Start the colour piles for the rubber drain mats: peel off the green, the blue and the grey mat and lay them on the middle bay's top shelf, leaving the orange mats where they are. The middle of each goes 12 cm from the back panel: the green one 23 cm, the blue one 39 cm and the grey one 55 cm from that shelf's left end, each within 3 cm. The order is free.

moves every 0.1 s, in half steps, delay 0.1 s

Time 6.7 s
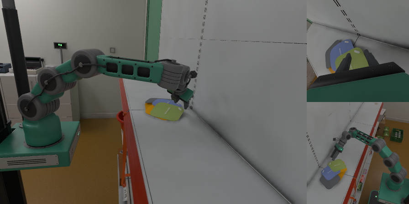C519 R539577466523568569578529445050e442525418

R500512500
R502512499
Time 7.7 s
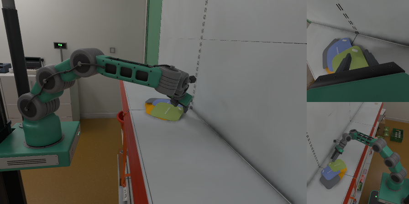C519 R539582466523568569578529445050e442525418

R500512500
R500514500
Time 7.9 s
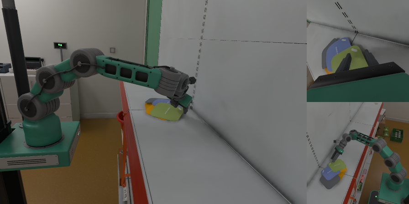C519 R539584466523568569578529445050e442525418

R500514500
R500512500
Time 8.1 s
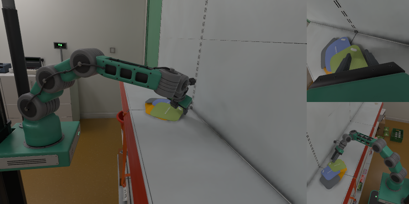C519 R539585466523568569578529445050e442525418

R500512500
R500512500
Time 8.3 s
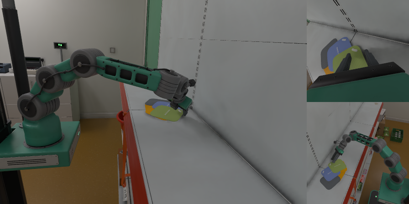C519 R539586466523568569578530445050e442525418

R500512500
R500512500
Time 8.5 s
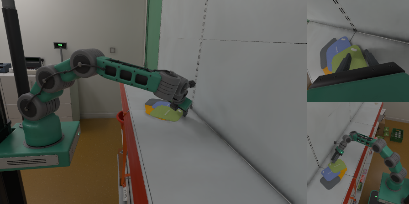C519 R539588466523568569578529445050e442525418

R500512500
R500500500
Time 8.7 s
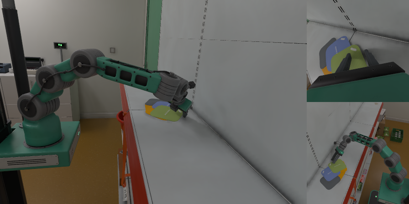C519 R539588466523568569579529445050e442525418

hold
hold
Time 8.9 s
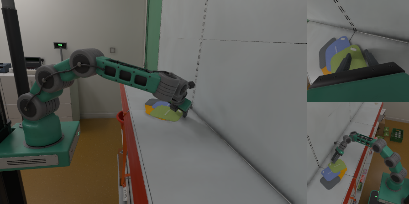C519 R539588466523568569579529445050e442525418

hold
hold
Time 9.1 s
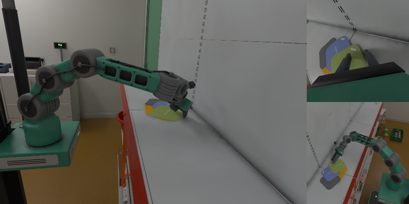C519 R539588466523568569578529445050e442525418

hold
R491500505
R483502511498498501500
R478502515
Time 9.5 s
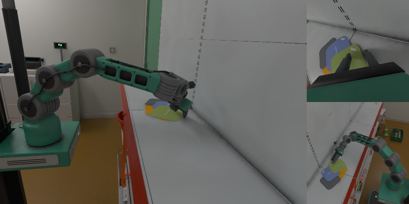C519 R538588467523568569578529445050e441524419

R481500513500498500490
R487496511
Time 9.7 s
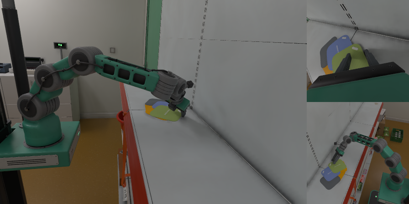C519 R536588468522569569579529446050e439522420

R490492508500500500480
R491488505
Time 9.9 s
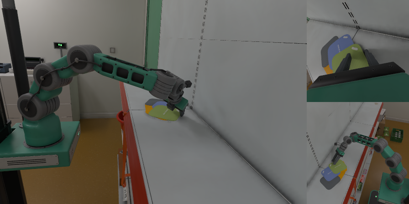C519 R535588469522569569579529446050e439522420

R493484505500500500478
R493484505
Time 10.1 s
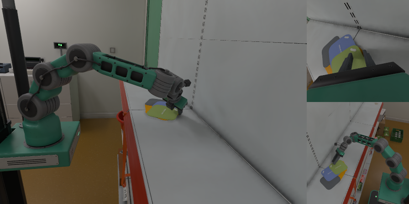C519 R534587469522569569579529446034e438521420

R495486504
R496490501
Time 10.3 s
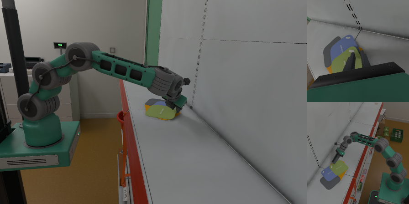C519 R534585470522569569579529446021e437520421

hold
hold
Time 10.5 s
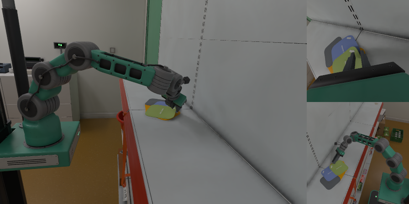C519 R533584470522569569579529446021e437519421

R500500500500500500488
hold
hold
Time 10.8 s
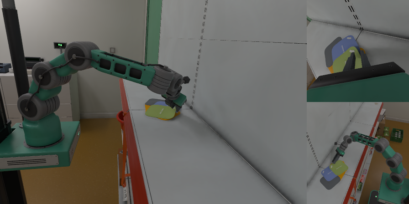C519 R533584470522569569579529446021e437519421

hold
hold
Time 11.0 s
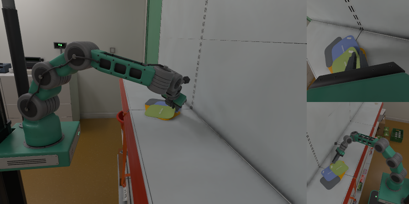C519 R533584470522569569579529446007e437519421

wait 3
R500500500501500502497
hold
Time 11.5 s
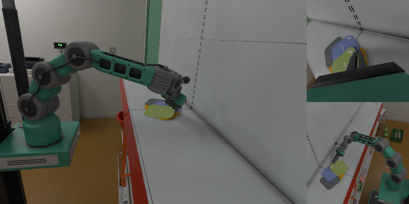C519 R533584470522569569579529446007e437519421

R500500500500500500500
hold
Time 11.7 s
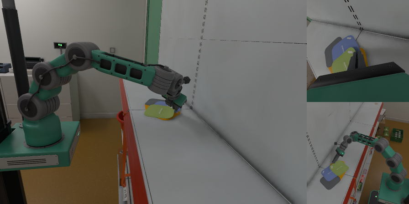C519 R533584470522569569579530446002e437520421

R498490501
R500472500
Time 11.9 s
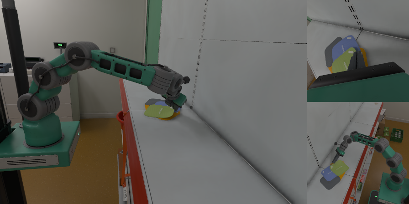C519 R533584470522569569579529446002e437519421

R500446500500500500497
R500426500
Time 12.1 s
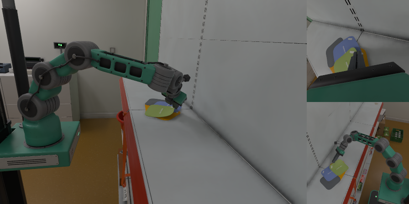C519 R533579470522569569579529446002e437519421

R500434500
R500464500500500500505
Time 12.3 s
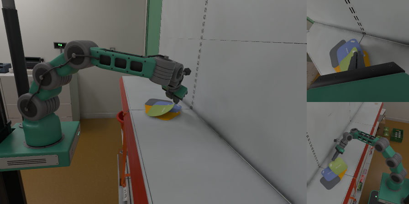C519 R533572470522569569579529446001e437518420

R500490500
hold
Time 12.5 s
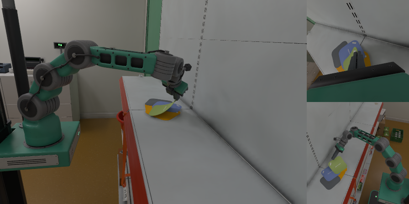C519 R533570470522569569579529446001e437518420

hold
hold
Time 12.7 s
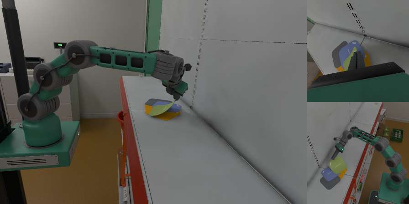C519 R533570470522569569579529446002e437518420

hold
R504486492497508499500
R506470483494518496500
